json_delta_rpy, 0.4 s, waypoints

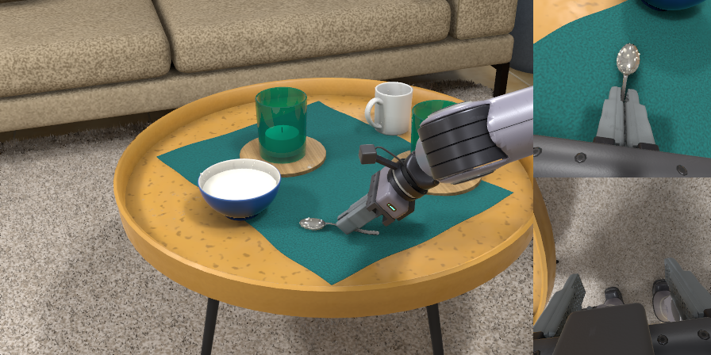R 454 7 570, 0 0 -100, 0 -100 0, 94. L 378 569 437, 36 61 -70, 89 -45 7, 6. Camera -607 935 1135, 84 -19 -50, -25 -97 -4

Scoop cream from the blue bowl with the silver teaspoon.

{"right": {"position": {"x": 0.1, "y": 0.0, "z": 0.1}}, "left": {"position": {"x": 0.0, "y": 0.1, "z": 0.0}, "rotation": {"roll": 0.1, "pitch": 0.4, "yaw": 0.0}, "grip": 0.26}}
